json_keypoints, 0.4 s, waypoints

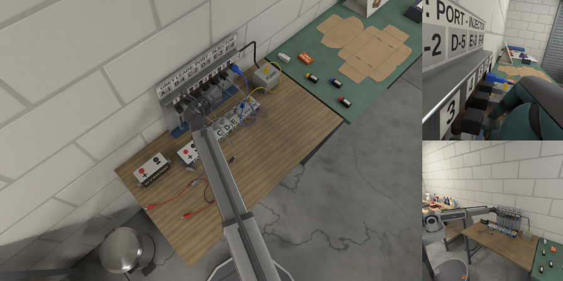R 948 -282 1000, 56 -18 -81, 5 -97 25, 0, tips 13 42 119, 15 64 122, 7 33 70, -8 29 64, -17 31 57. Base. Camera 339 40 1949, 38 -20 -90, -50 -87 -2
{"arm": {"points": [880.8, -260.4, 1096.6, 947.5, -272.5, 997.1, 948.6, -291.8, 1002.2], "thumb": [13.3, 42.3, 119.4], "index": [15.5, 64.1, 122.5], "middle": [7.1, 32.8, 70.1], "ring": [-8.0, 28.6, 64.2], "little": [-16.9, 31.1, 56.6]}, "base": [0.0, 0.0, 0.000]}

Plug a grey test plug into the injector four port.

{"arm": {"points": [878.7, -263.3, 1096.6, 945.6, -274.7, 997.2, 946.9, -294.0, 1002.3], "thumb": [13.5, 41.3, 119.5], "index": [15.4, 65.3, 122.5], "middle": [7.0, 32.7, 70.3], "ring": [-8.3, 28.8, 62.9], "little": [-16.9, 31.1, 55.6]}, "base": [0.1, 0.0, 0.000]}
